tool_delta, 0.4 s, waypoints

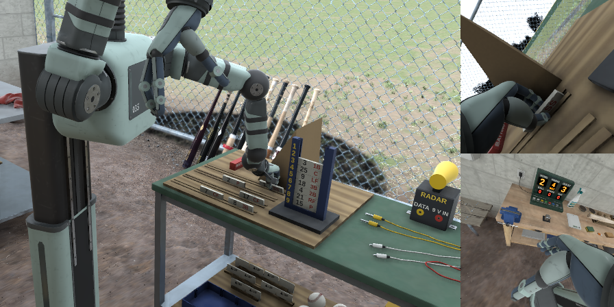R -42 165 627, 44 88 -18, -84 34 -43, 81, tips 13 -10 103, 18 89 104, 3 90 105, -11 90 102. L 203 735 1562, 15 95 26, -57 30 -76, 9, tips 12 -26 105, 17 -48 105, 3 -46 105, -10 -48 102. Base. Camera 766, 2 37 93, 100 -7 0

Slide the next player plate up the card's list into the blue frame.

R500499500 L500497491500500500495t501498499i500506500m500503500r500507500 B500500500
